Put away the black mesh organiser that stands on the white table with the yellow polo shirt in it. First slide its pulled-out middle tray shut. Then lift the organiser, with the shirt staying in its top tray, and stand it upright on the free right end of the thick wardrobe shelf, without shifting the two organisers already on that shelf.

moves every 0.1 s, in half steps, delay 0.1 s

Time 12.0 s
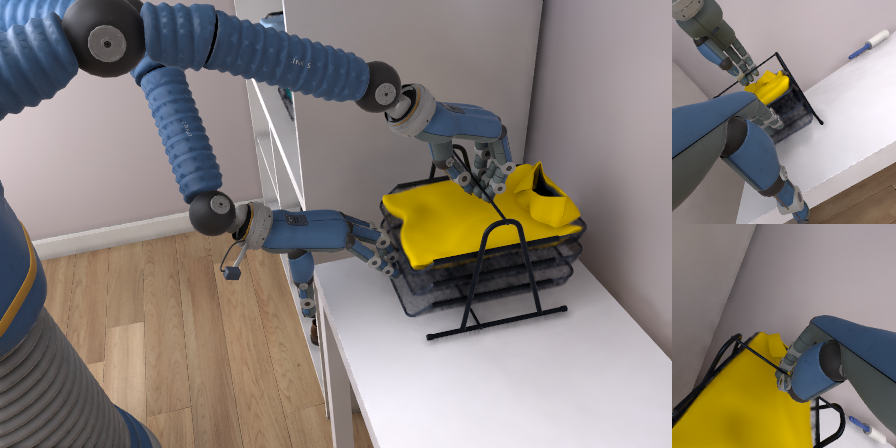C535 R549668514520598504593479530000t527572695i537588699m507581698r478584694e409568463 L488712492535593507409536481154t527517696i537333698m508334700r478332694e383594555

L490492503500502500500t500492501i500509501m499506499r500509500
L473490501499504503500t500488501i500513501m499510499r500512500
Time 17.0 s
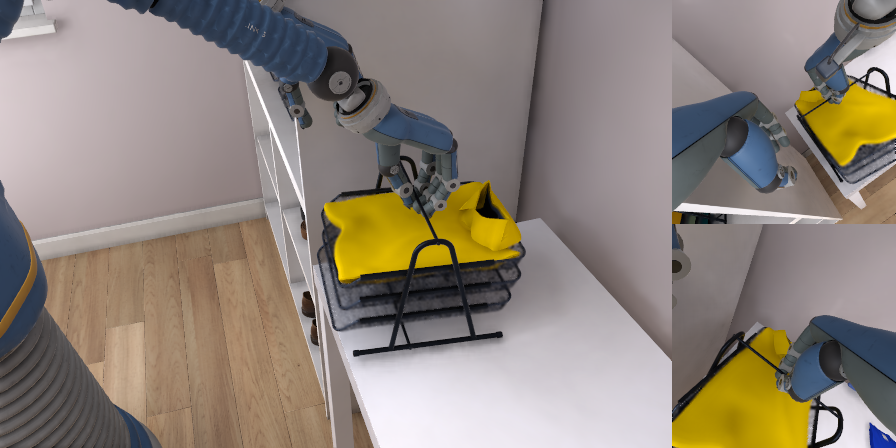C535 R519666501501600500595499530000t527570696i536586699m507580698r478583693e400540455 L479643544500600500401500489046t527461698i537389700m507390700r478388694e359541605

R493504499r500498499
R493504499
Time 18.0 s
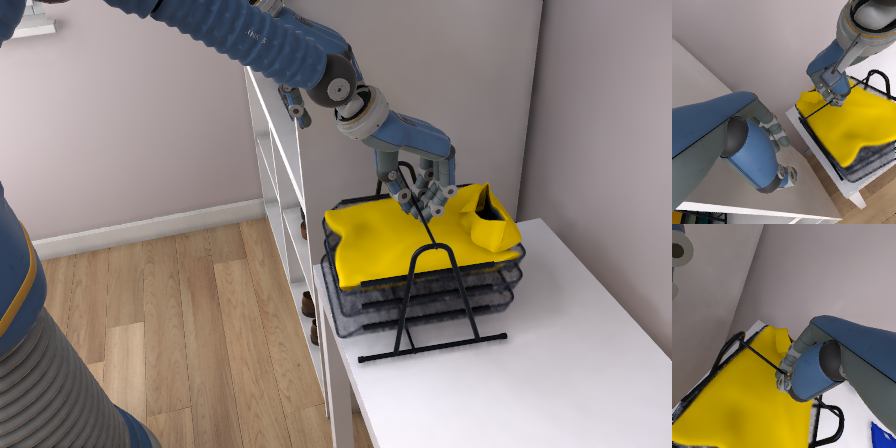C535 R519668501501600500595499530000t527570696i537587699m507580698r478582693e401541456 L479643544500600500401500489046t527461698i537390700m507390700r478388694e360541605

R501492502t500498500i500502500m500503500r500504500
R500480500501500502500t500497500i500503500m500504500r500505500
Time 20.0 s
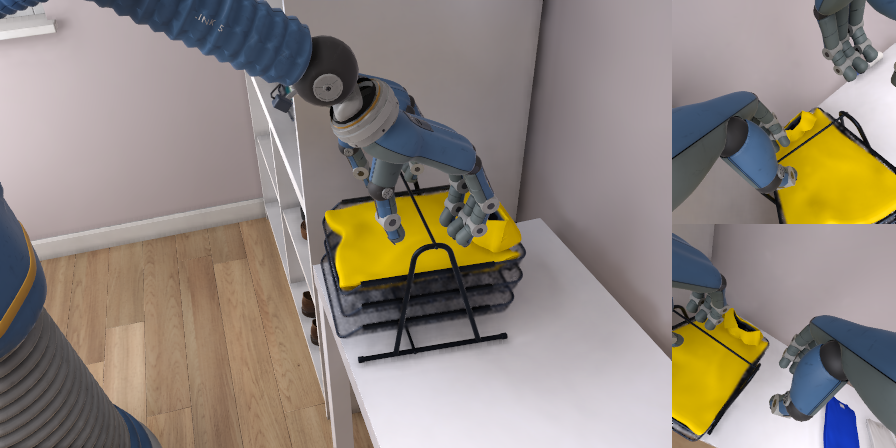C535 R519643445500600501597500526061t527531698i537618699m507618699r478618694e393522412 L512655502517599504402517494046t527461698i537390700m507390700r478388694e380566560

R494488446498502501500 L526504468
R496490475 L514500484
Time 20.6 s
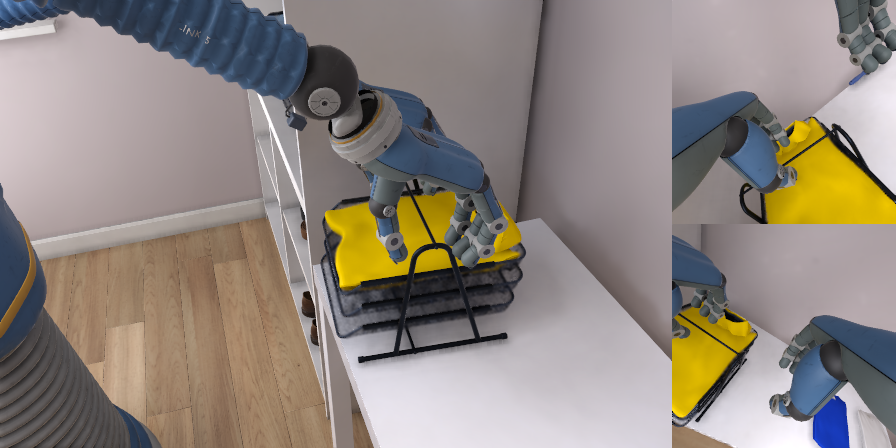C535 R519641435500600501597500525061t527531698i537618699m507618699r478618694e392521407 L517656496519598504402519494046t527461698i537390700m507390700r478388694e381571554

hold
hold
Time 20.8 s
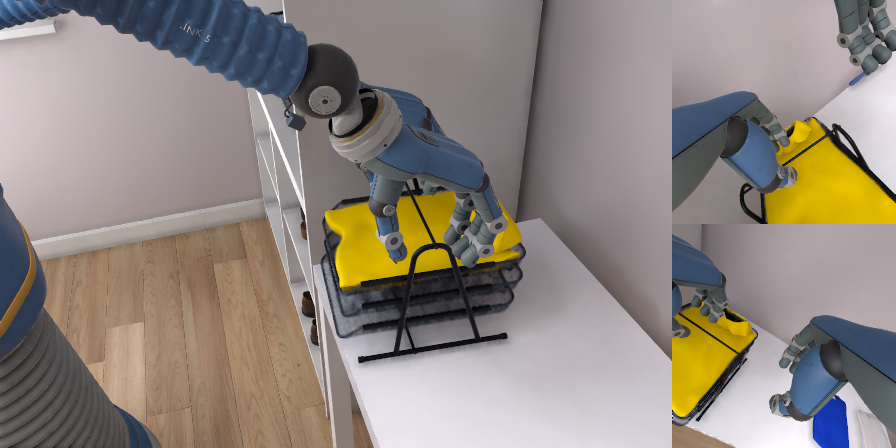C535 R519641435499600500597501525061t527531698i537618699m507618699r478618694e392522407 L517656496520598503402520494046t527461698i537390700m507390700r478388694e381570554

R495494503
R494492506
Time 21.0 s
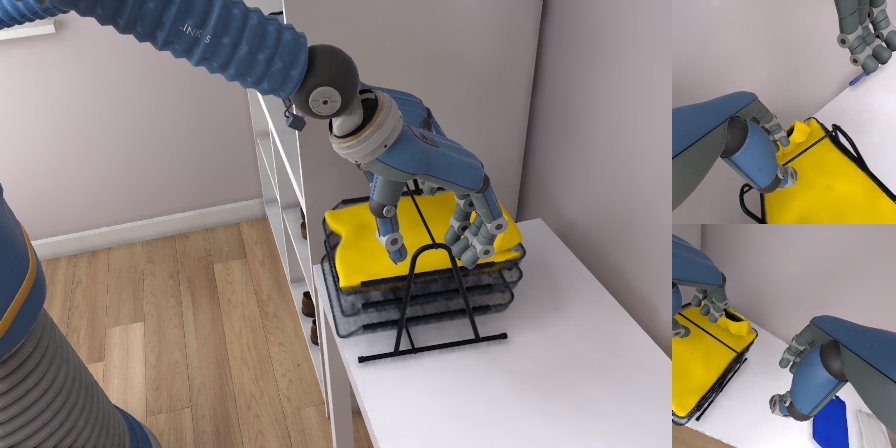C535 R519641435499600500597501525061t527531698i537618699m507618699r478618694e392522407 L517656496520598503402520494046t527461698i537390700m507390700r478388694e381570554

L495496503
hold
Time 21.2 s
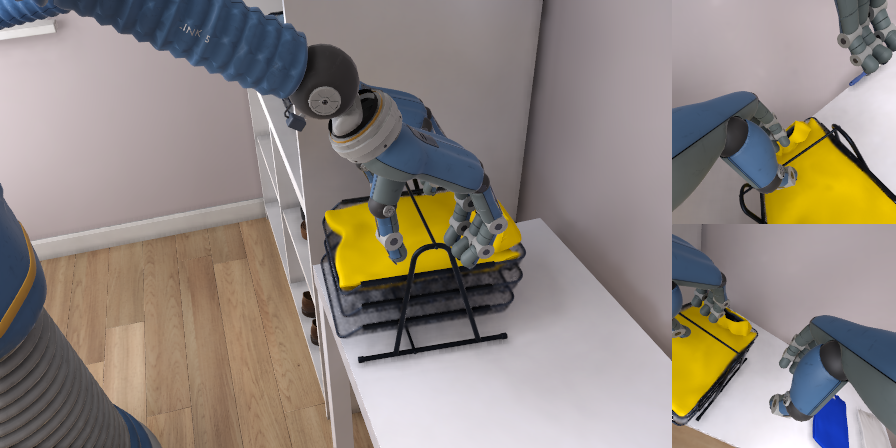C535 R519641435499600500597501525061t527531698i537618699m507618699r478618694e392521407 L517656496520598503402520494046t527461698i537390700m507390700r478388694e381570554

hold
hold
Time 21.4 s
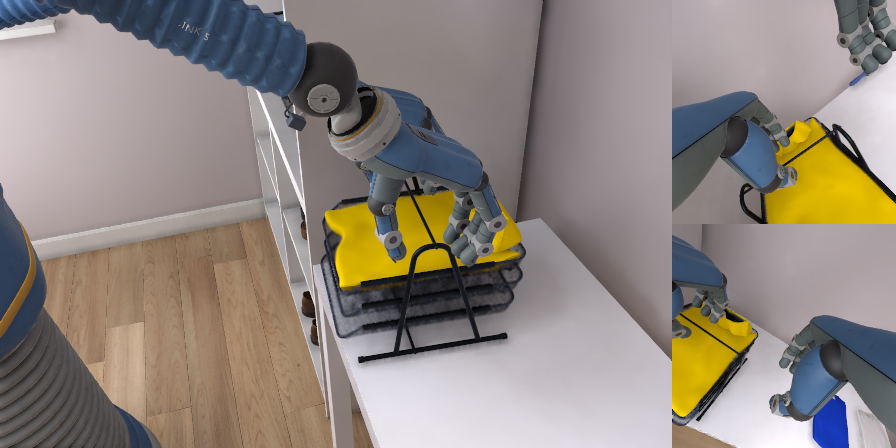C535 R518641435499600500597501525061t527531698i537618699m507618699r478618694e392521407 L517656496520598503402520494046t527461698i537390700m507390700r478388694e381570554

L496508502t500495500i500506500m500505500r500505500
L499520503499500498500
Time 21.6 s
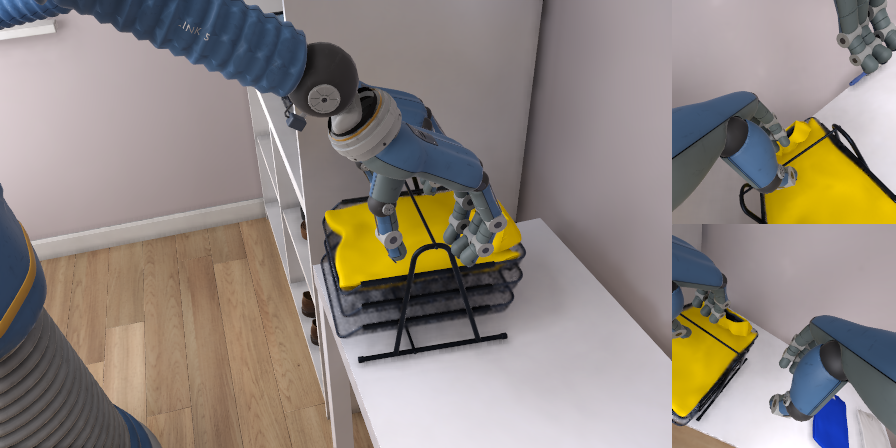C535 R518641435499600500597501525061t527531698i537618699m507618699r478618694e392521407 L517657496520598503402520494044t527460698i537391700m507391700r478390694e381571554

R496494502 L502538504t500495500i500506500m500505500r500505500
L504548503t499496500i500506500m500505500r500505500
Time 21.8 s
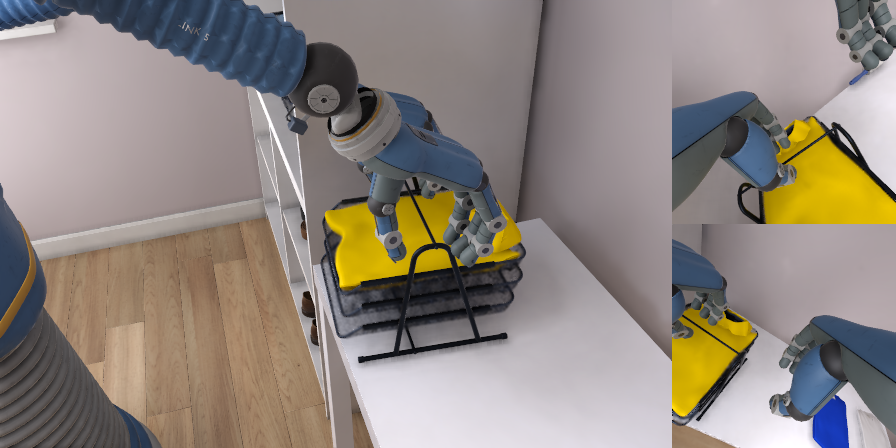C535 R518641435499600500597501525061t527531698i537618699m507618699r478618694e392521407 L518660497520598503402520493036t527456698i537395700m507395700r478393694e381573553

L502546504t499496500i500506500m500505500r500505500
L502536504t500496500i500506500m500505500r500505500
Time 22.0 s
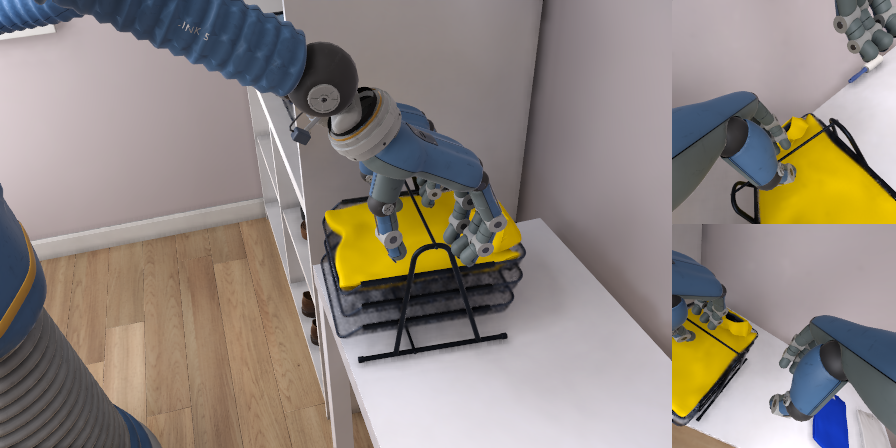C535 R519641435499600500597501525061t527531698i537618699m507618699r478618694e392521407 L519665497520598503402520494030t526454698i537399700m507398700r478397694e382576552

L497518504t500496500i500506500m500505500r500505500
L496504502501500497500t500496500i500506500m500505500r500505500
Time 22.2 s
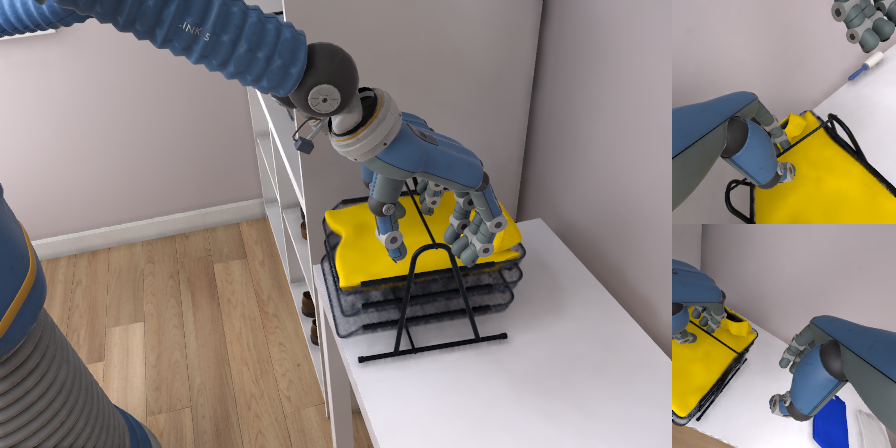C535 R519641435499600500597501525061t527531698i537618699m507618699r478618694e392521407 L519668497520598503402520494024t527452698i537403700m507401700r478400694e382578551

Lt500496500i500507500m500506500r500505500
Lt500495500i500507500m500506500r500505500
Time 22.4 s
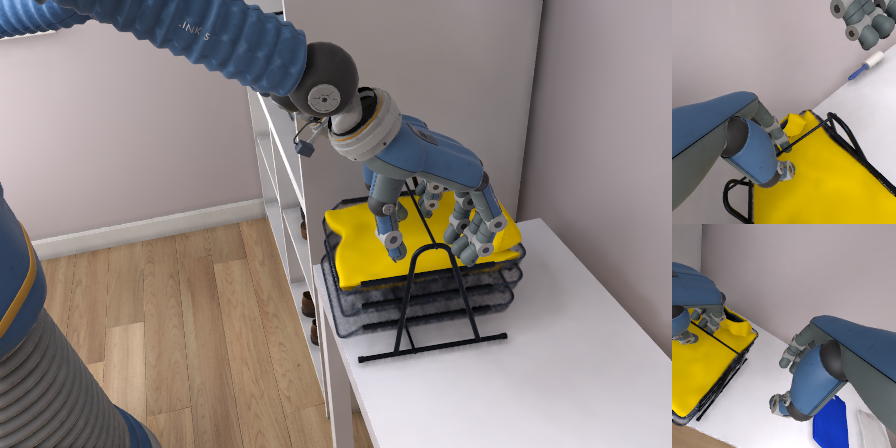C535 R519641435499600500597501525061t527531698i537618699m507618699r478618694e392521407 L520668497520598503402521494019t527450698i537406700m507403700r478402694e382578551

Lt500495500i500507500m500506500r500505500
Lt500495500i500507500m500506500r500505500
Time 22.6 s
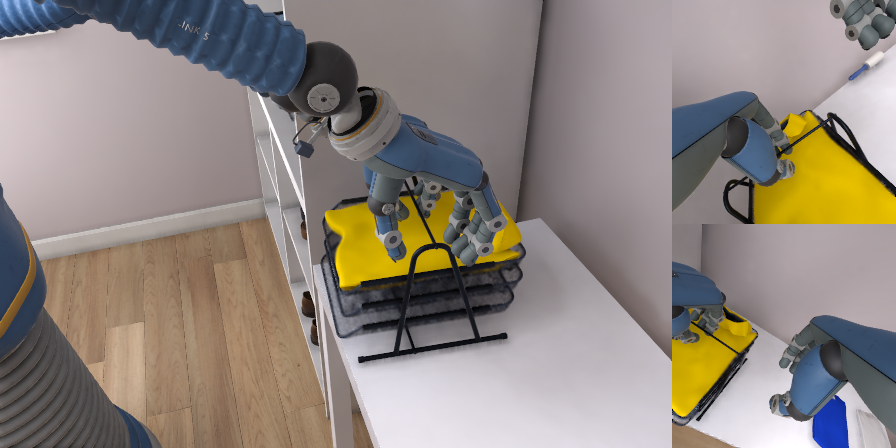C535 R518641435499600500597501525061t527531698i537618699m507618699r478618694e392521407 L520668497521598503402521494010t527446698i537411701m507408700r478406694e382578551

L492496502t500495500i500502499m500506500r500505500
Lt500495500m500506500r500505500
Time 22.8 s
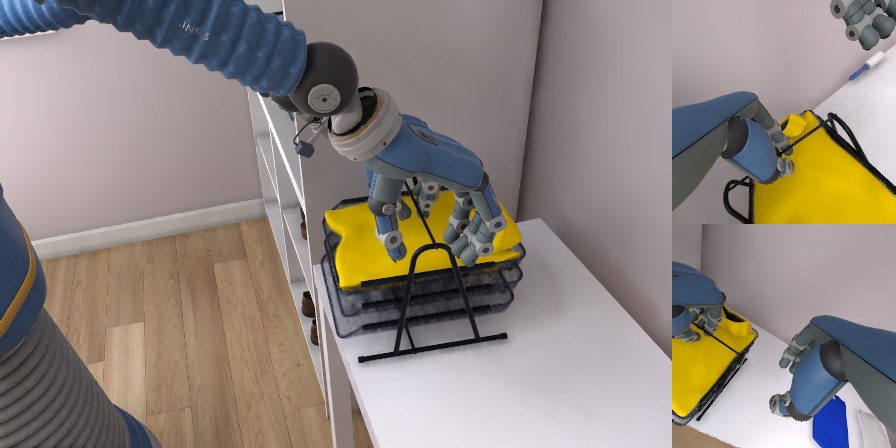C535 R519641435499600500597501525061t527531698i537618699m507618699r478618694e392521407 L520668497521598503402521493005t527443698i537413701m507412700r478409694e382578551

Lt500495500i500501499r500505500
Lt500495500r500504500
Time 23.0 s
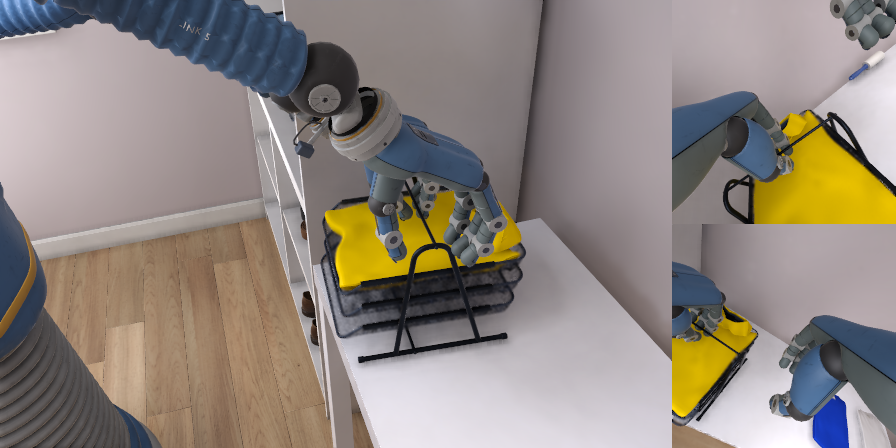C535 R519641435499600500597501525061t527531698i537618699m507618699r478618694e392521407 L520668497521598503402521493001t527441698i537412700m507415700r478412694e382578551

Lt499495500
Lt500498499i500504499m500502499r500506500
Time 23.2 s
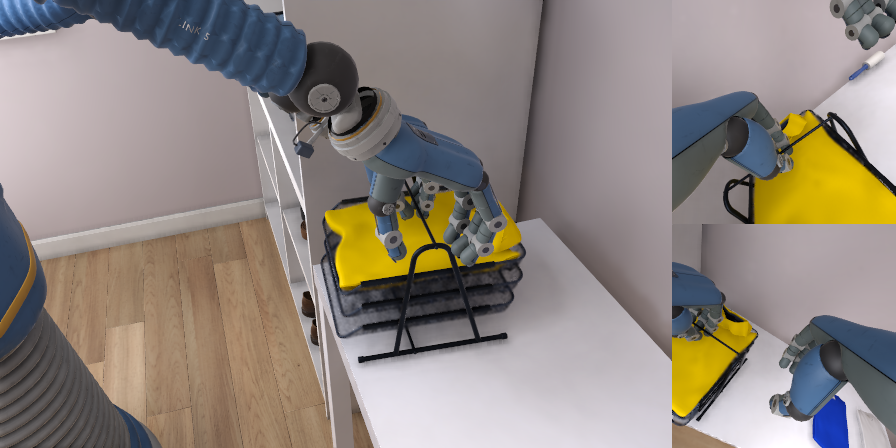C535 R518641435499600500597501525061t527531698i537618699m507618699r478618694e392521407 L520668497521598503402521494000t527437698i537412700m507416700r478414694e382578551

Lt501490496i500509497m500504498r500502499
Lt502480492i499515495m500507497r500504498
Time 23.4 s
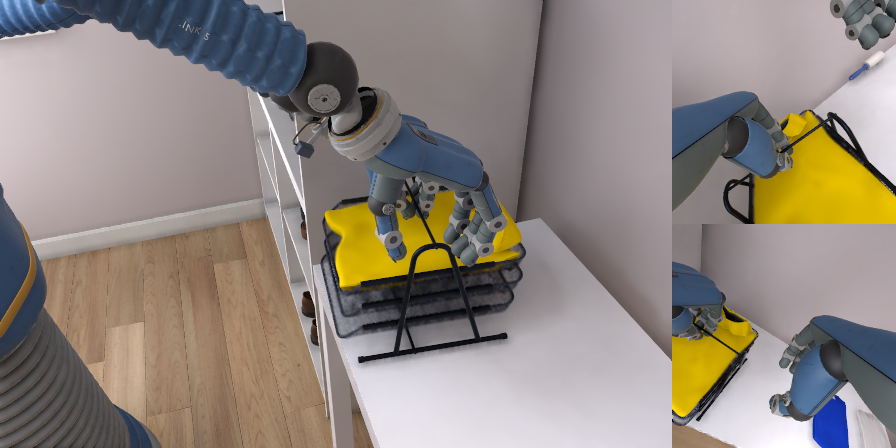C535 R519641435499600500597501525061t527531698i537618699m507618699r478618694e392521407 L520668497521598503402521494000t527434697i537413700m507418699r478416694e382578551

L491486500t503473489i499519492m500508496r501506497
L491474500r500504498
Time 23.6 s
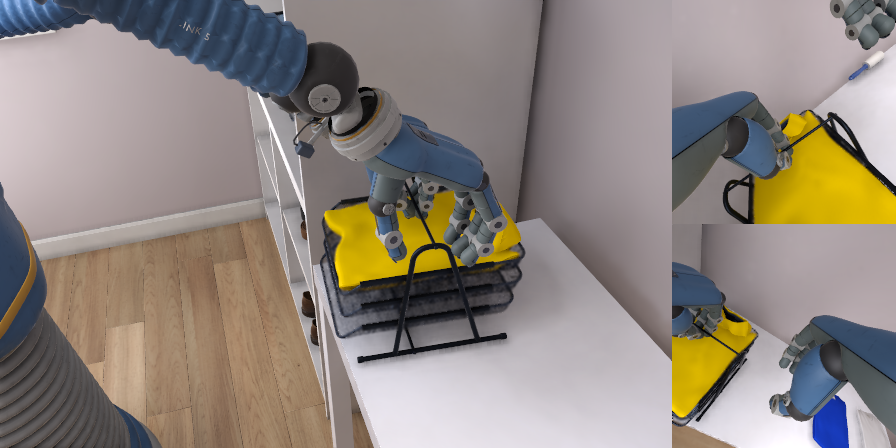C535 R519641435499600500597501525061t527531698i537618699m507618699r478618694e392521407 L520668497520598503402521494000t527431696i537414700m507420698r478417693e382578551

L491458500e502514490
L492442502t503475490i499517493m501506497e501506493
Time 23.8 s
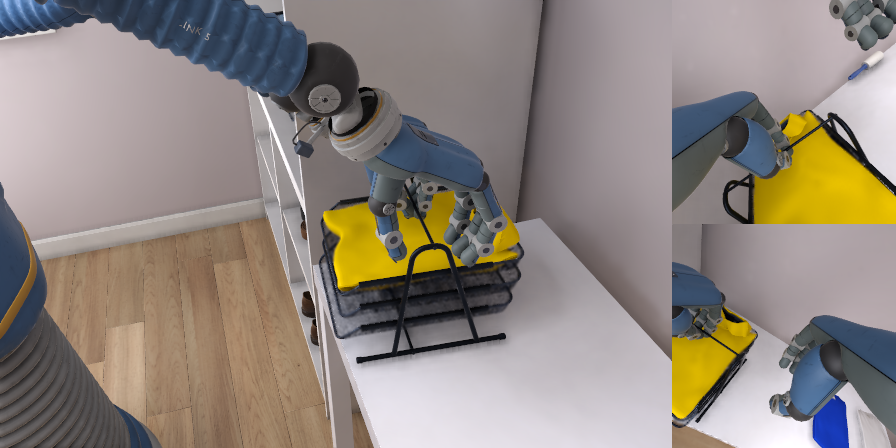C535 R519641435499600500597501525061t527531698i537618699m507618699r478618694e392521407 L519667496520598503402520494000t527432696i537415699m507421698r478418693e382577552

L493428504e500500491
L488420504r501502499e498492492
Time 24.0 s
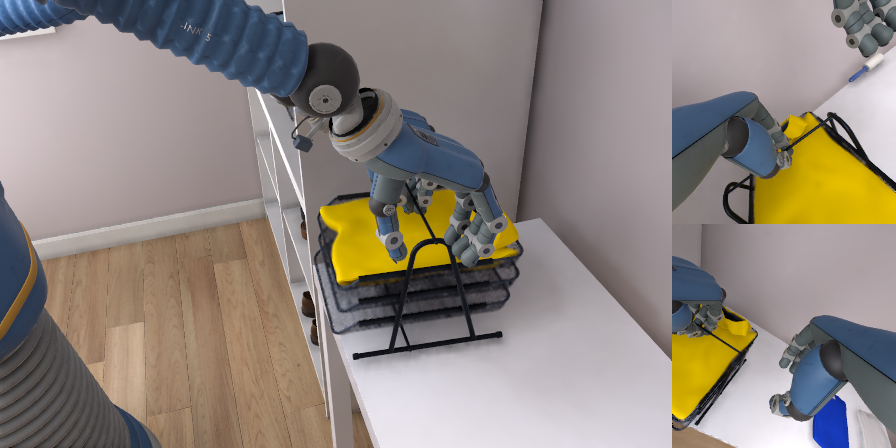C535 R519641435499600500597501525061t527531698i537618699m507618699r478618694e391521407 L519662497521598503402521494000t527432696i537415699m507421698r478418693e381574553

L488432502i499518493
L491446500
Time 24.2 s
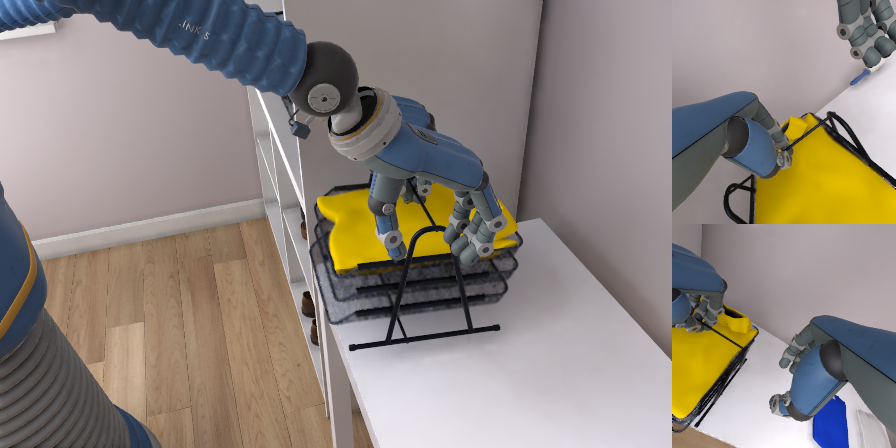C535 R518641435499600500597501525061t527531698i537618699m507618699r478618694e391521407 L519657497521598503402521493000t527432696i537415700m507421698r478418693e381571554

L494468501
hold
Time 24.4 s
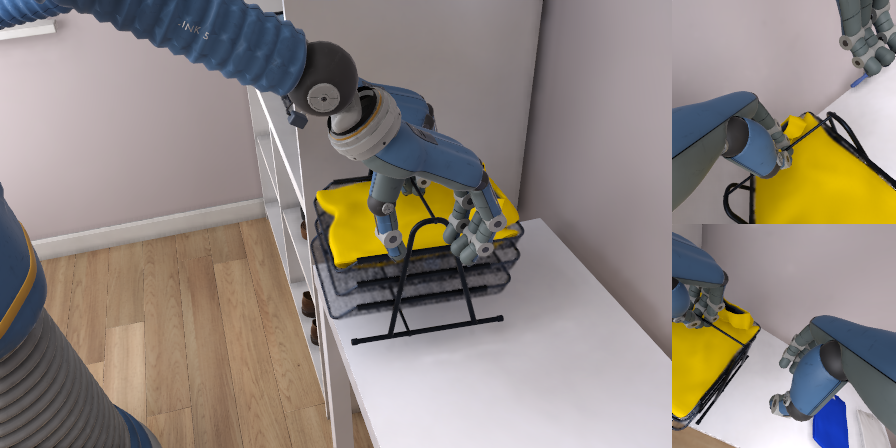C535 R518641435499600500597501525061t527531698i537618699m507618699r478618694e392521407 L519654497521598503402521494000t527432696i537415700m507421698r478418693e381570554

L494484501
hold
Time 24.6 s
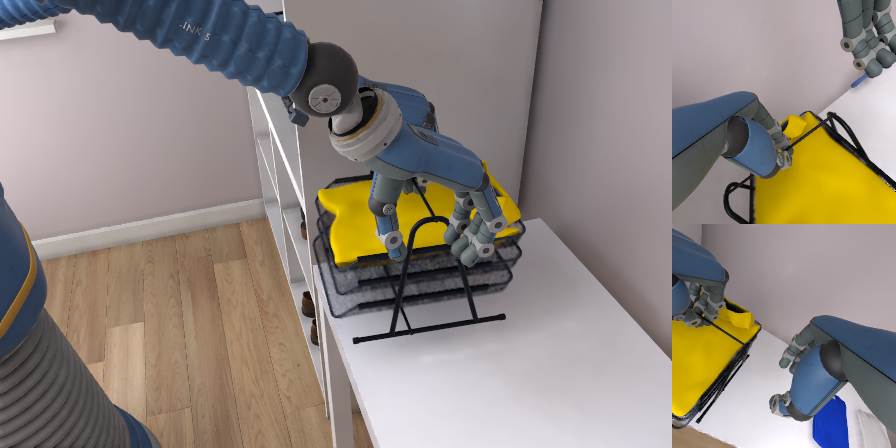C535 R519641435499600500597501525061t527531698i537618699m507618699r478618694e392521407 L519654497520598503402521494000t527432696i537415700m507421698r478418693e381570554

hold
hold
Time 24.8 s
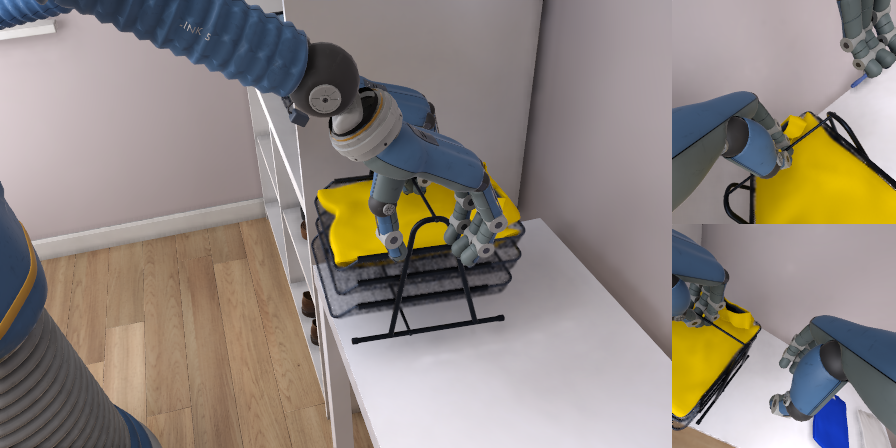C535 R519641435499600500597501525061t527531698i537618699m507618699r478618694e391521407 L519654496521598503402521494000t527432696i537415700m507421698r478418693e381570554

hold
hold
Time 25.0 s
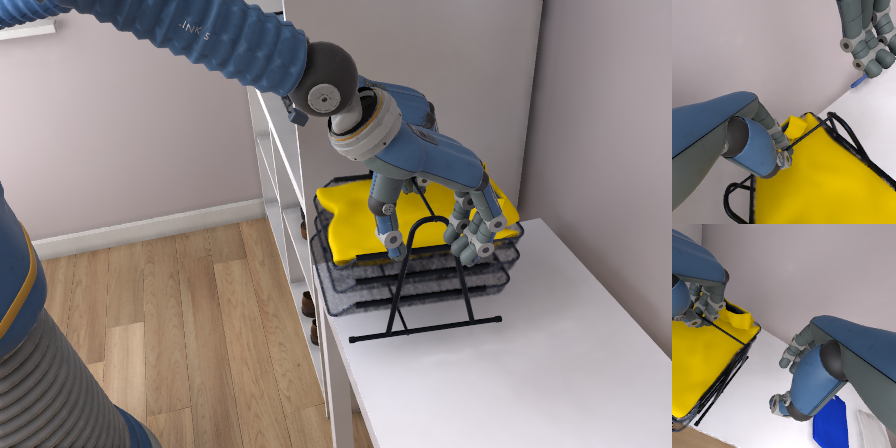C535 R519641435499600500597501525061t527531698i537618699m507618699r478618694e391521407 L519654497521598503402521494000t527432696i537415700m507421698r478418693e381570554

L480486506501498502500
L464484508500498504500t502474489r500501500
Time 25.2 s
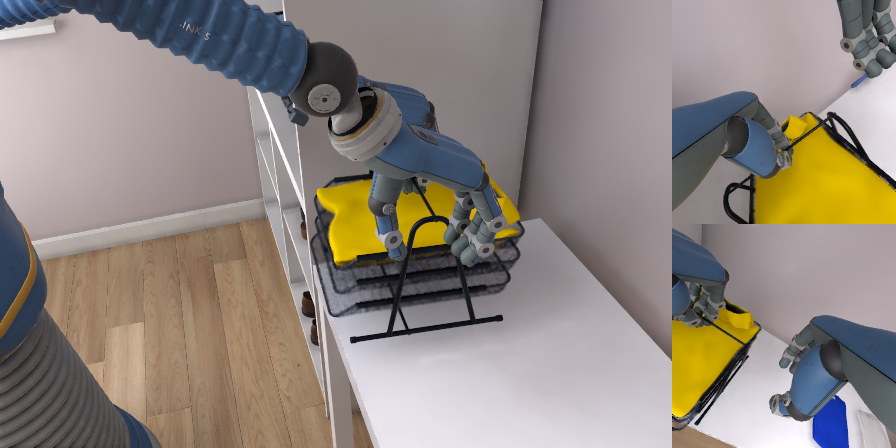C535 R519641435499600500597501525061t527531698i537618699m507618699r478618694e391521407 L518654497520598503402520493000t527432696i537415700m507421698r478418693e380570554

L448482514499498507500
L440480518498498510500
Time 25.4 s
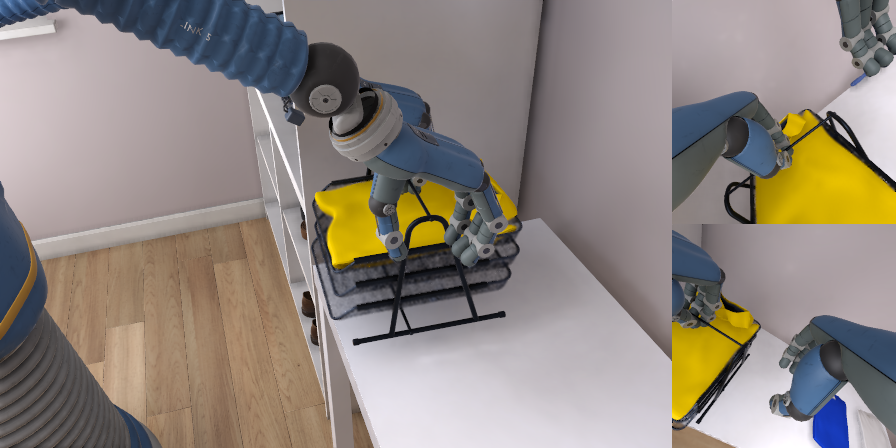C535 R519641435499600500597501525061t527531698i537618699m507618699r478618694e391521407 L514654498519598503402519492000t527432696i537415700m507421698r478417694e380566557

L426478519498496513500
L413480519497496515500r500503499e494476540
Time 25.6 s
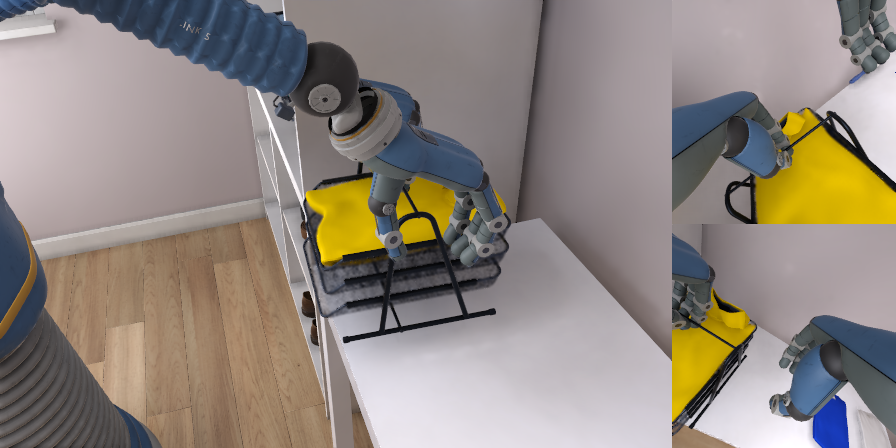C535 R518641435499600500597501525061t527531698i537618699m507618699r478618694e391521407 L509654499516599502402516491000t527432696i537415700m507421698r478417694e378561561

L394480518498496517500e491472548
L381480520497496520500e487468552
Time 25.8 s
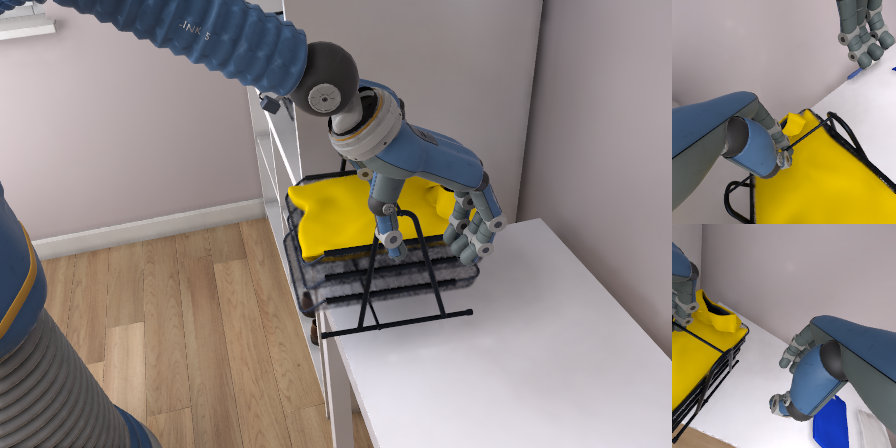C535 R519641435499600500597501525061t527531698i537618699m507618699r478618694e392521407 L500653501512599501401512490000t527432696i537415700m507421698r478418694e376556567

L372480518498496522500
L370480519499496523500r501504498
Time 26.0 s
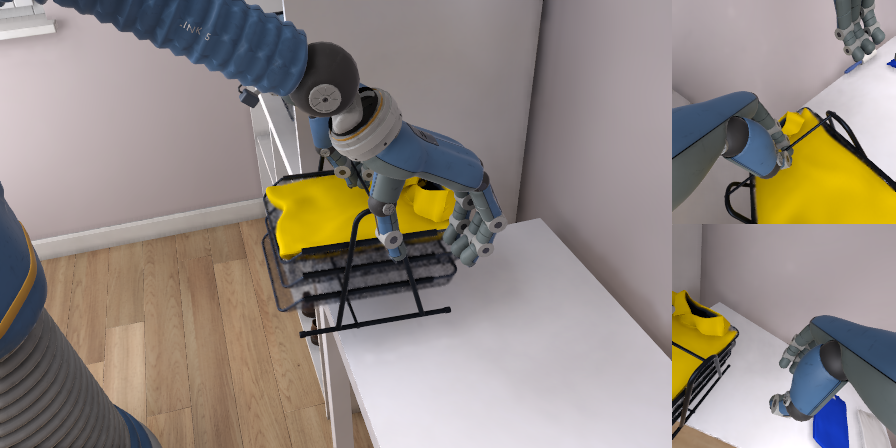C535 R519641435499600500597501525061t527531698i537618699m507618699r478618694e392521407 L491653502509600500401509489000t527432696i537415700m507421698r478418694e375553570

L368480520499494523500e479470545
L369482522497494524500e479476550
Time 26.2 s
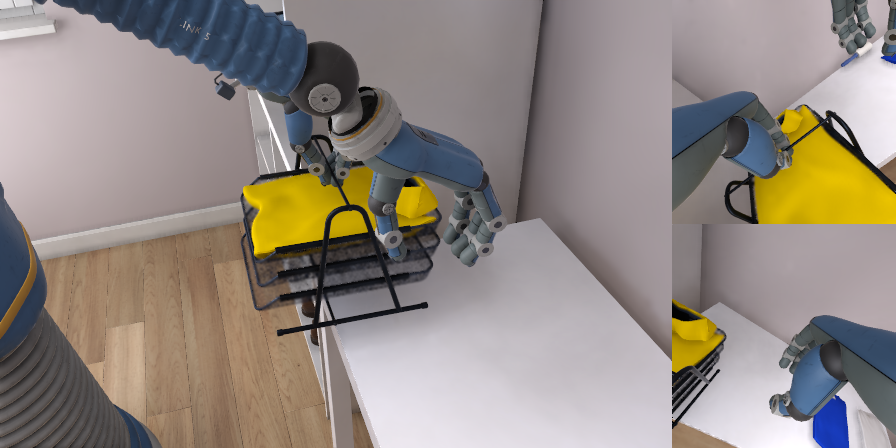C535 R518641435499600500597501525061t527531698i537618699m507618699r478618694e392521407 L476652504502600499401502487000t527432696i537415700m507421698r478418693e370544578

L369482527496494522500e478478552
L370484533496494522500
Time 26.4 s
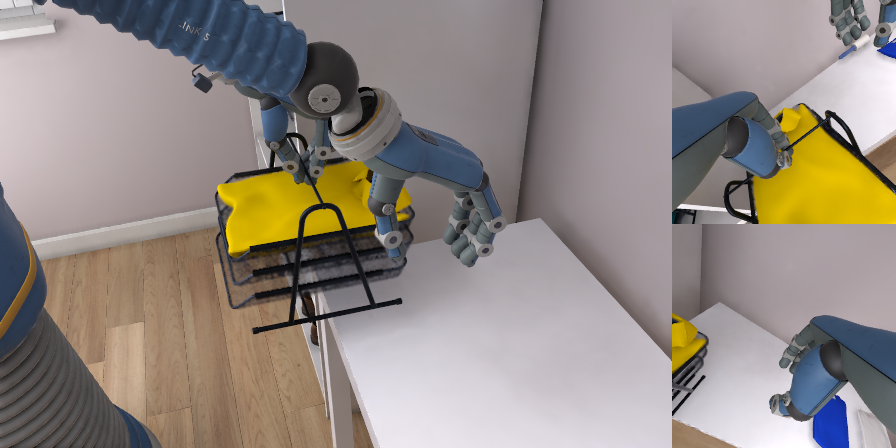C535 R518641435499600500597501525061t527531698i537618699m507618699r478618694e392521407 L465651506497600498401497485000t527432696i537415700m507421698r478419693e367540583

L373482538496496522500
L375482546498498522500e470484563
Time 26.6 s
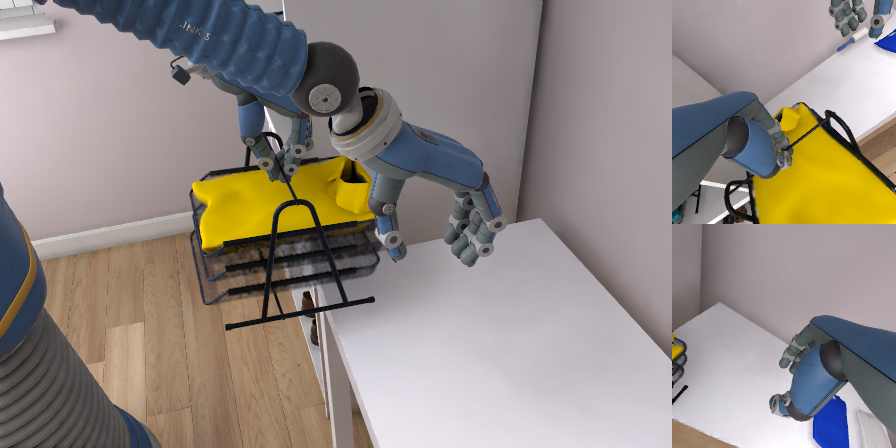C535 R519641435499600500597501525061t527531698i537618699m507618699r478618694e392521407 L453651509492600496402492483000t527432696i537415700m507421698r478419693e363536589

L380482555499498519500
L381484561498498517500
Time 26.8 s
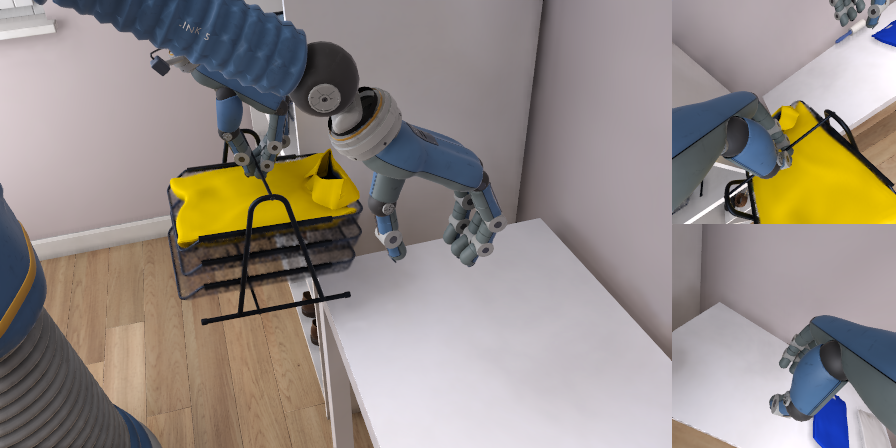C535 R518641435499600500597501525061t527531698i537618699m507618699r478618694e392521407 L442650513488599495402487483000t527432696i537415700m507421698r478419693e358533596

L384486568500500516500e456492575
L387484573499500514500
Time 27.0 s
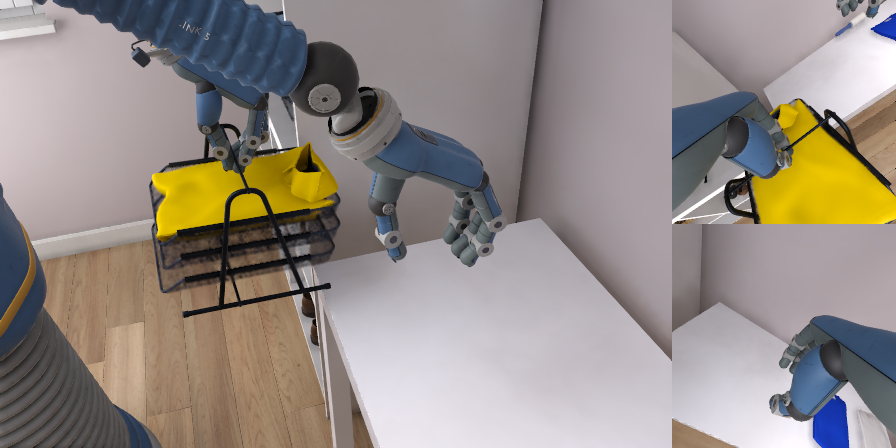C535 R518641435499600500597501525061t527531698i537618699m507618699r478618694e392521407 L431650519485599494403484483000t527432696i537415700m507421698r478419693e353531603

L395484583500500513500
L402484593499502512500e439504589
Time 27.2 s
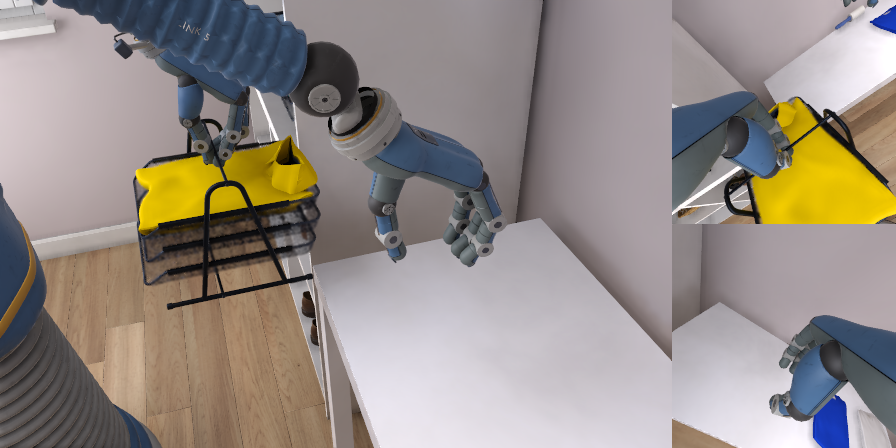C535 R518641435499600500597501525061t527531698i537618699m507618699r478618694e392522407 L422649526483598493403482483000t527432696i537415700m507421698r478419693e347529612

L415484604e434512596
L427486614502502508500e428520599
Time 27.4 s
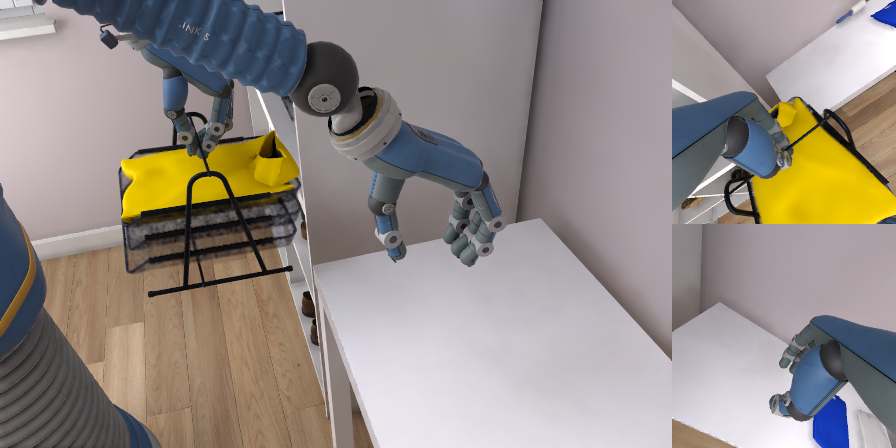C535 R518641435499600500597501525061t527531698i537618699m507618699r478618694e392522407 L413648535481598493403480484000t527432696i537415700m507421698r478419693e339529621

L443484623501502506500
L454486626
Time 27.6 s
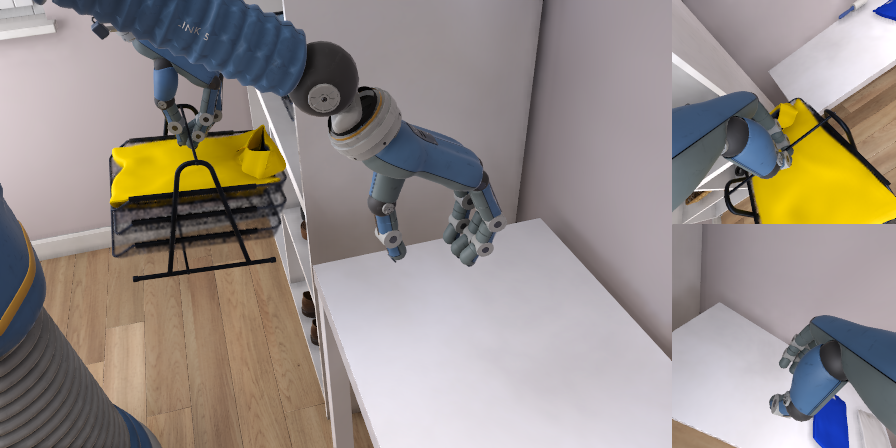C535 R518641435499600500597501525061t527531698i537618699m507618699r478618694e392522407 L408648545480598492403479484000t527432696i537415700m507421698r478419693e331531631

L468484632502502504500e415536588
L480484633504502503500e421542581
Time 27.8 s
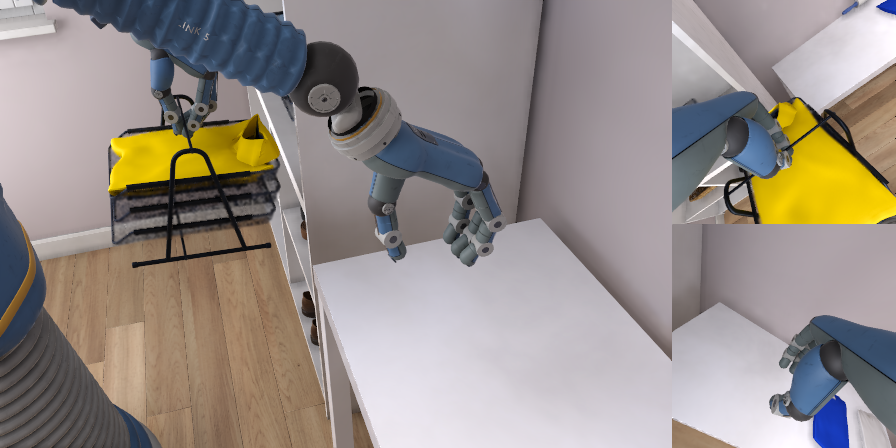C535 R518641435499600500597501525061t527531698i537618699m507618699r478618694e392522407 L405648557480598492403479485000t527432696i537415700m507421698r478419693e322533640

L492484634504502500500e425546572
L501484633504500500500e431546562
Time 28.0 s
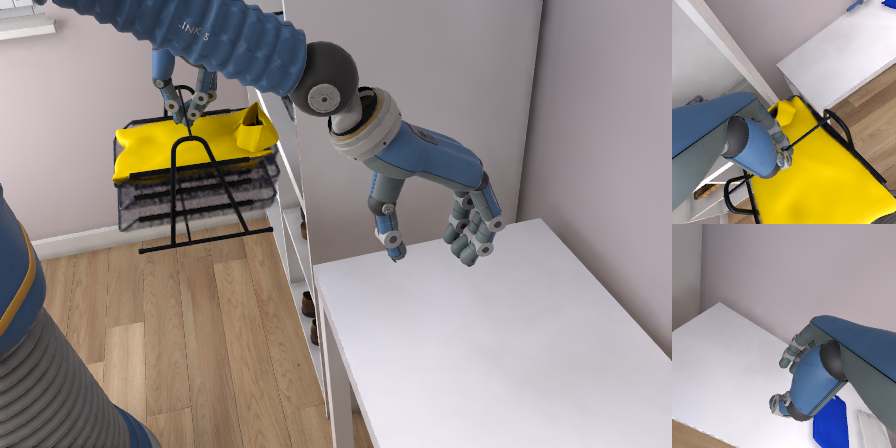C535 R518641435499600500597501525061t527531698i537618699m507618699r478618694e392522407 L404647569480598493403479486000t527432696i537415700m507421698r478419693e314538647

L504484627504498498500e437544552
L505484620505496497500
